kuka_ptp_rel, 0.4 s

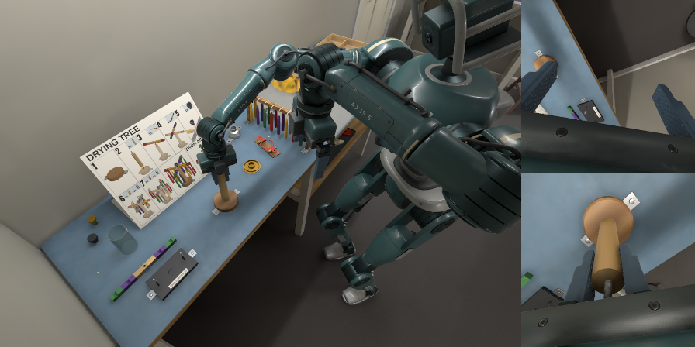R joints 100 12 -122 53 -63 73 117, 603 -127 136, 0 0 -100, -99 -13 0, 26. L joints 127 26 -96 93 124 -98 68, 409 78 398, 0 0 -100, 0 100 0, 110. Torso joints 406. Base. Camera 614 477 851, -15 -63 -76, -96 27 -3

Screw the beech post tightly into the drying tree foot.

R: PTP_REL {A1 1.22, A2 -0.85, A3 -3.22, A4 -0.01, A5 3.11, A6 -1.37, A7 38.40}
R: GRIP(0.0)
